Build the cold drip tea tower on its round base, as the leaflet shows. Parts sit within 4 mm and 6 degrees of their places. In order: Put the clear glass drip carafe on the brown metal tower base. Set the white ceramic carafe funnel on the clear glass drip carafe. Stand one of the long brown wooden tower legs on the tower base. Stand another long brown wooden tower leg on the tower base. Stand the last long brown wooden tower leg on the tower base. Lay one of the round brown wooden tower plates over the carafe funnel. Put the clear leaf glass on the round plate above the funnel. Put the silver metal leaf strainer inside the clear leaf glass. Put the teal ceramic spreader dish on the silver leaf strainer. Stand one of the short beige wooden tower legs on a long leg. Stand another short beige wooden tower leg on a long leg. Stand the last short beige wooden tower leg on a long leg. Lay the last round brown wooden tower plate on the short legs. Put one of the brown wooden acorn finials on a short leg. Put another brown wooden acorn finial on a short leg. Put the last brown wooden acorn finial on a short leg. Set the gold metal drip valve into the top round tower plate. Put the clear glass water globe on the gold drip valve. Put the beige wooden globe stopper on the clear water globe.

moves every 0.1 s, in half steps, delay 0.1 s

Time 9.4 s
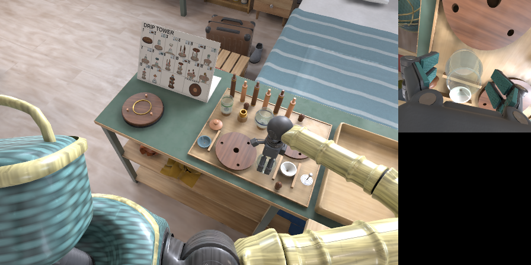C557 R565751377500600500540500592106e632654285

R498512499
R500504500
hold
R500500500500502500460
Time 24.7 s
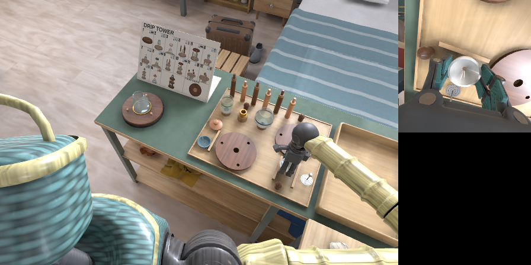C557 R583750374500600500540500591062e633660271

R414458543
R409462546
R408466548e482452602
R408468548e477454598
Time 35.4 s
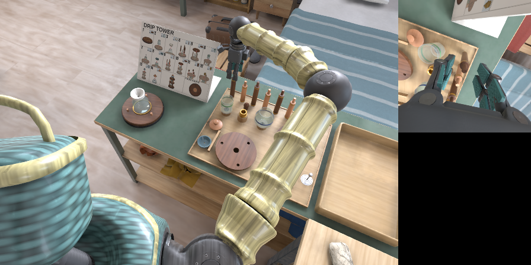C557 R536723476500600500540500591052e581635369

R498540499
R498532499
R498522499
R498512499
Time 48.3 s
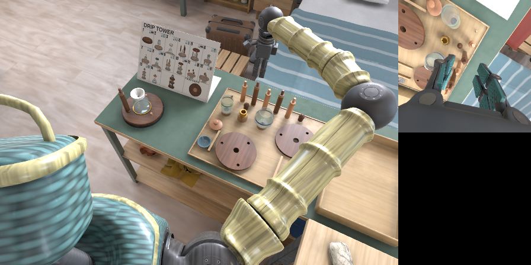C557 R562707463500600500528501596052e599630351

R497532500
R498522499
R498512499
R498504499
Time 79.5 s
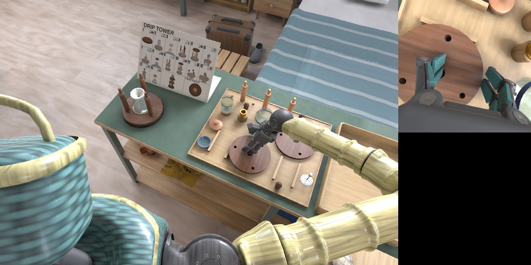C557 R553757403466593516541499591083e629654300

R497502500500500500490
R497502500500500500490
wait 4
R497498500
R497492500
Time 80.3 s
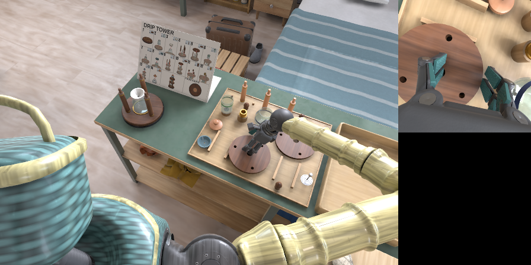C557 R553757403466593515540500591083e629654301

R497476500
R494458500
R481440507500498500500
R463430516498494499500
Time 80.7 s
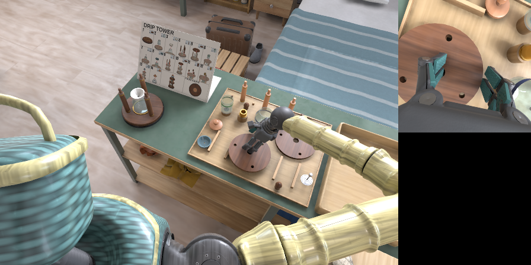C557 R552751404466593516540499591083e629653299

R440436528498490499500
R422446536498488499500
R412452539498486499500
R411454540500486497500e465472585
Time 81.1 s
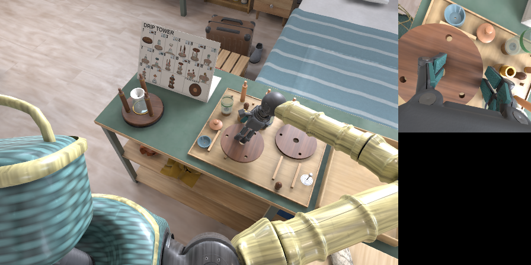C557 R538738410466593512533500594083e624646313

R411454540500486497500
R411454540498486499500
R410454542500486500500
R410454542500486500500
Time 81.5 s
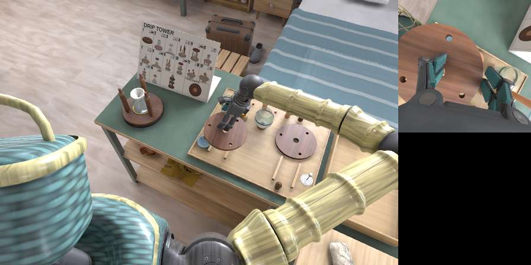C557 R518728419466594508523500597083e614639332

R408454540500484500500
R408454540498486499500
R411456540500486497500
R413454542501486498500
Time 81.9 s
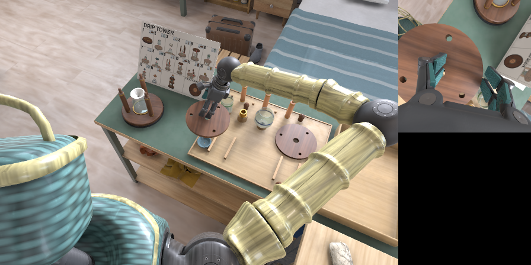C557 R498718429466594504512500599083e601632349

R412454539500486500500
R411454540500486500500
R410456542500486497500
R410456542500486497500
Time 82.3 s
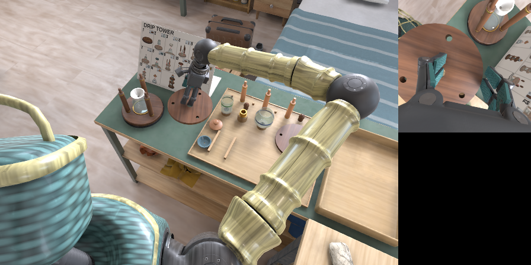C557 R479709438467594500500500600083e585627364

R411456540501486498500e424492556
R411458540501486498500e421494554
R410462542500488500500e415490551
R407466542500486500500
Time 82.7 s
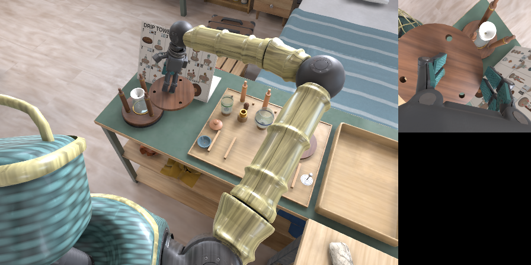C557 R459699447469595497489500599083e566624376

R406470544501486498500
R406474544501486498500
R406482544501486498500
R406490544501486498500
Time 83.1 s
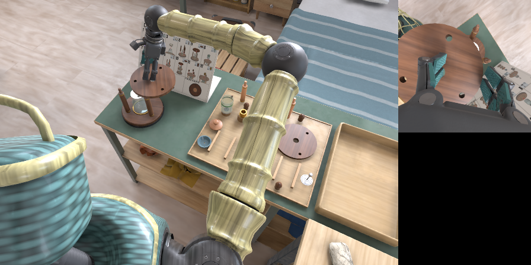C557 R441694456470595493480500598083e550624384

R410504542501488498500
R418518538501490498500
R441536526501492498500
R466550516
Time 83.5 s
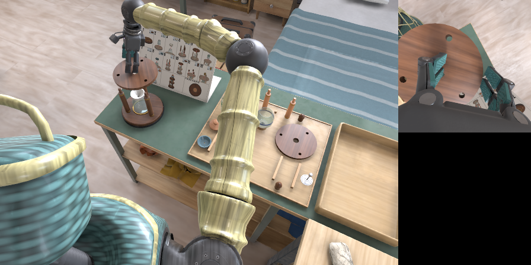C557 R419695466472596490469501595083e523630392

R489552507
R499546502
R500536500
R498526499
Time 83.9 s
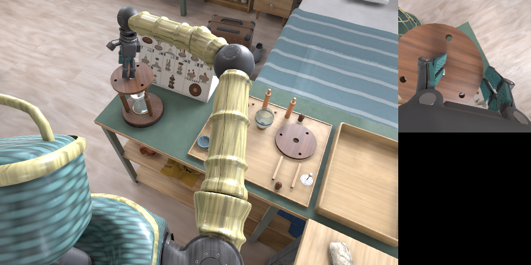C557 R416705467473596491468500595083e521634394

R501518498
R504508498
R503502500
hold
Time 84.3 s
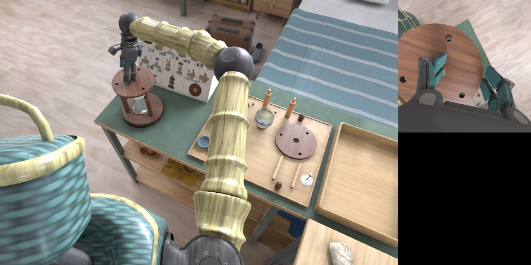C557 R416710467472596491469500595083e522636394

hold
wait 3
R501498498
hold
hold
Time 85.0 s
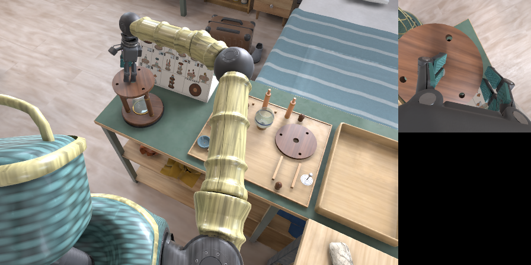C557 R416710467473596491469500595083e522637394

hold
R500500497497496500500
R500504497
R500514497500496500500
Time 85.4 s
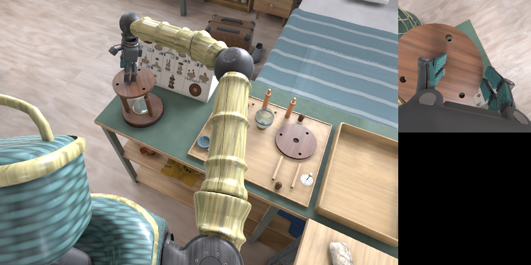C557 R417711467473596489467501594083e522637394

R500520497500496500500
R500518497
R498512499
hold
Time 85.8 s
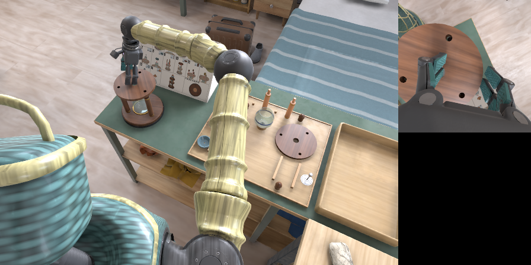C557 R417715466473596489465501594083e522640395

R500500500
hold
hold
R500502500
R498508499
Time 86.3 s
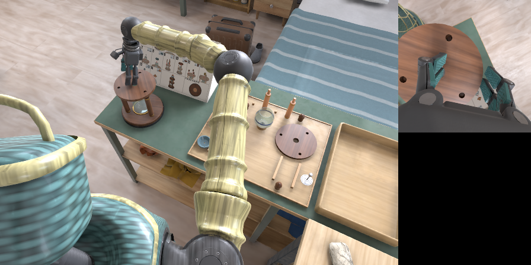C557 R417715467473596489465501594083e521640395

R498516499
R500522500
R500518500
R500510500
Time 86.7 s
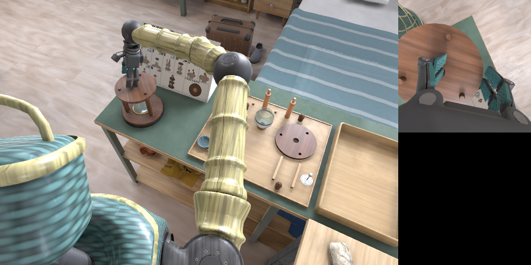C557 R417719467473596489465501594083e521642395

hold
hold
hold
R500500497500500500510
R500500497500500500507
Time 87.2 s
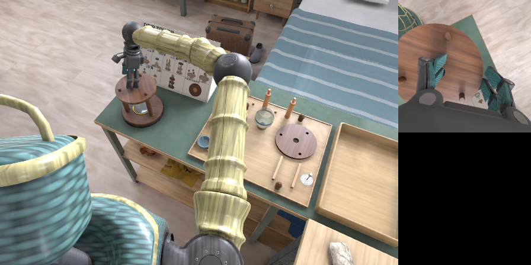C557 R416720467473596489465501594083e521642395

hold
hold
hold
R500496500
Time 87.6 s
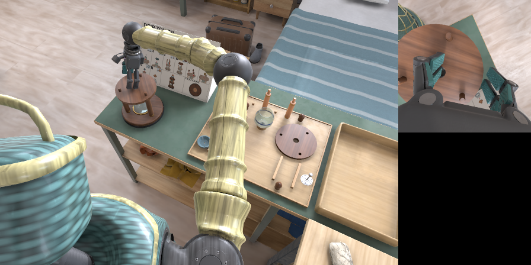C557 R417720466473596489465501594090e521642395

R500488500
R500478500
R501468498
R513454498501502498500
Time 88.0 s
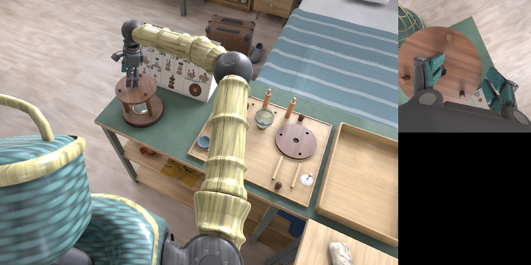C557 R417716466473596489465501594090e522640395

R529448496503504497500
R557460491501508496500
R583476489501510493497e568466479
R597490487501512493500e576468475
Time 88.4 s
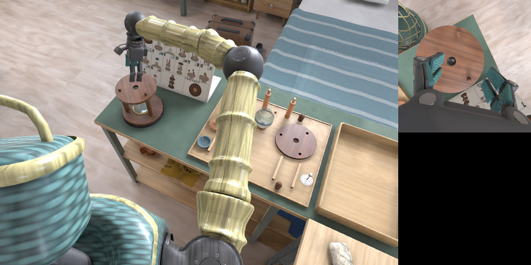C557 R429707465475597492471500596090e532632391

R598496486501514493500e576470472
R601504486501514493500
R604506485502514491500
R607508485501514490500
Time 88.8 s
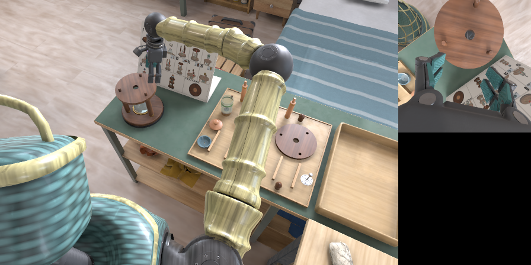C557 R451708462480598496481500598087e550627385

R604506485499514492500
R602508484499512492500
R604508485501512490497
R604508485501514490500
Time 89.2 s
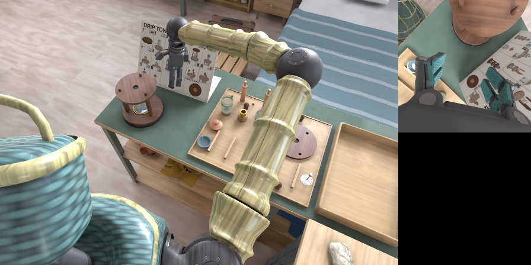C557 R474710459486599499491500600087e565625376

R602510484499514492500
R602510487499514492500
R602508487499514492500
R601510486499514492500
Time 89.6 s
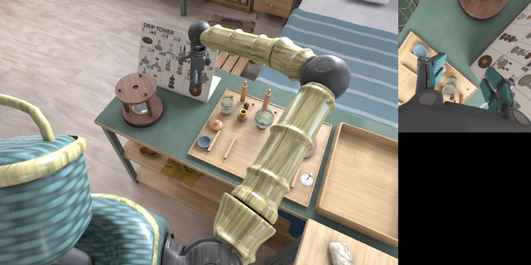C557 R498712455491600500502500600084e579623367

R601512486499514492500
R598518486499514492500
R593526486499512492500
R576536488498510493500
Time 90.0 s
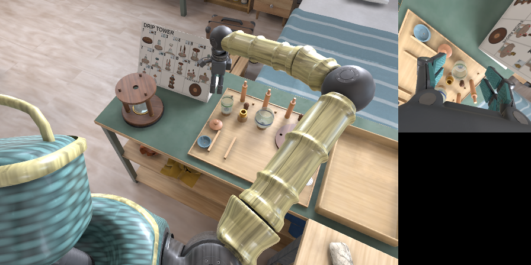C557 R520716452497600501512500599084e589624359

R556544492498508493500
R531548497
R508546499
R500536500
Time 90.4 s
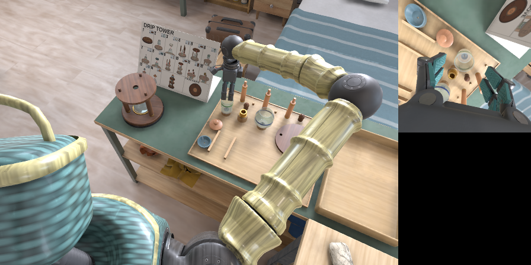C557 R528726451500600500516500599084e592628358

R498524499
R497514497
R498508499
hold
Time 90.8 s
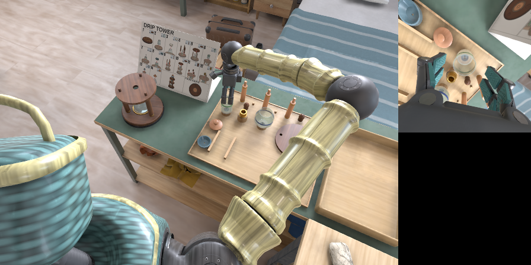C557 R528730451500600500516500599084e591630358

hold
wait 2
R497500500500502500500
hold
R497498500
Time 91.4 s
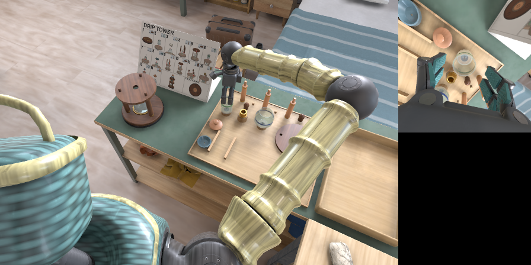C557 R528731451500600500517500599084e591630359

hold
hold
hold
R498508499
R498518499
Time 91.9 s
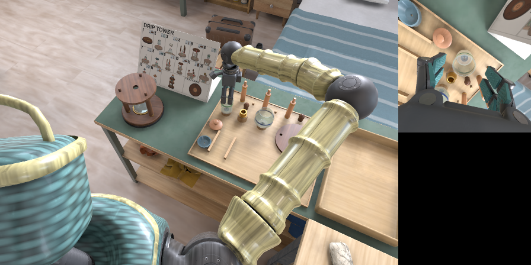C557 R528731451500600500517500599084e591630359

R498536499
R500548500
R500548500
R500538500
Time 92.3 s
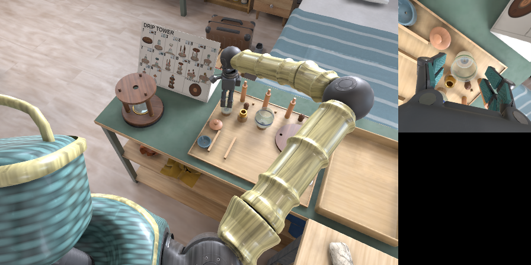C557 R528739451500600500517500599084e590634361

R498524499
R498514499
hold
hold
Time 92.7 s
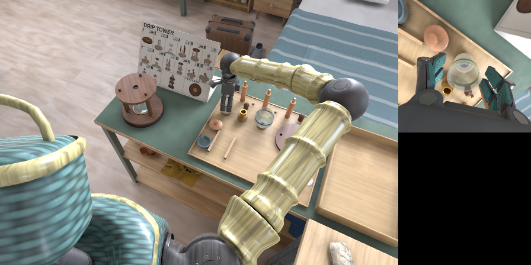C557 R528744451500600500517500599084e590636362

R500498500500500500460
R498498499500500500460
R498498499500500500460
R500500500500500500460
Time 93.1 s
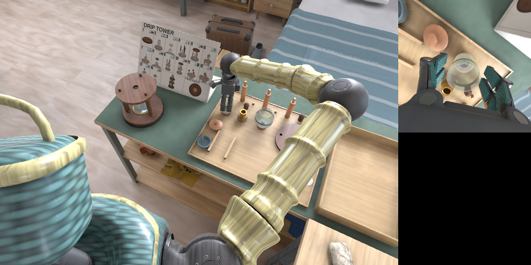C557 R527744451500600500517500599059e590636362

R500502500500500500490
R500500500500500500490
R500500500500500500490
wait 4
R498496499
R498490499
R500480500
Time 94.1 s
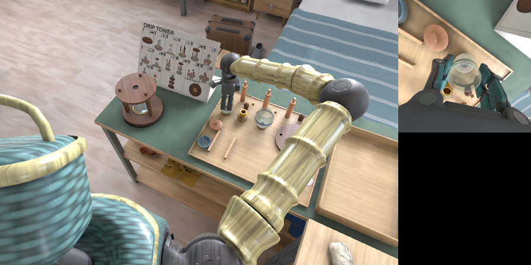C557 R528744451500600500517500599056e590635361

R497468500
R493450499
R487436500
R467428501
